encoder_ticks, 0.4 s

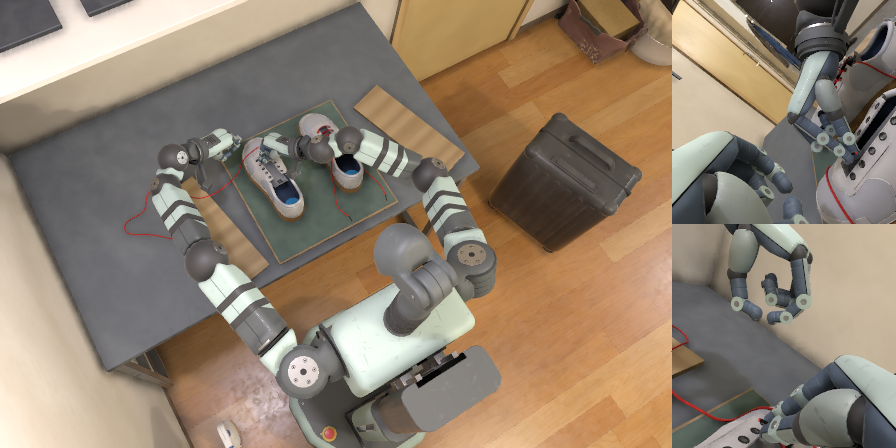R joints 65 23 123 83 46 29 -73, 623 19 866, 10 47 -88, 94 25 24, 0, tips 10 35 106, 14 43 105, 5 37 56, -8 35 50. L joints 100 15 29 35 -44 -54 -45, 658 85 914, 5 -31 -95, -26 91 -31, 0, tips 15 -30 91, 16 -48 92, 5 -36 63, -8 -34 56. Torso joints 639. Base. Camera -30 280 2260, 27 -23 -94, -51 -86 6
2786,2310,3451,2995,2571,2374,1217,0,10,35,106,14,43,105,5,37,56,-8,35,50,3187,2214,2376,2441,1549,1434,1533,0,15,-30,91,16,-48,92,5,-36,63,-8,-34,56,639,0,0,2048

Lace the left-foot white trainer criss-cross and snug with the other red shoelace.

2777,2335,3426,3018,2508,2346,1235,0,13,44,103,15,36,103,5,36,56,-9,35,50,3187,2214,2376,2440,1549,1434,1533,0,15,-30,91,16,-48,92,5,-36,62,-8,-33,55,639,0,0,2048
